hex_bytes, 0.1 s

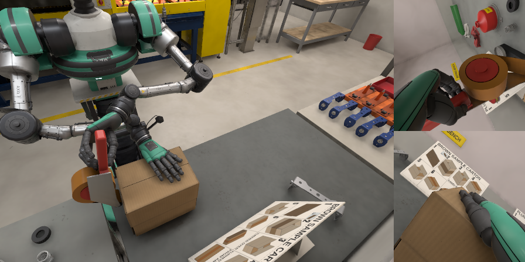R -71 666 446, 32 88 -34, 59 -47 -66, 30, tips 55 104 74, 27 144 96, 4 154 102, -18 145 97, -39 122 85. L -216 463 330, 36 33 -87, 92 2 39, 16, tips 15 -36 124, 20 -69 125, 4 -67 124, -12 -64 121, -28 -67 110. Base. Camera 796, 5 70 71, 100 -7 0

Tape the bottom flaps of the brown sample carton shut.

800800800800800800B1E8008008008008008008008008008008008008008008007FE805802800800800FC0800800800800800800800800800800800800800800800800800800
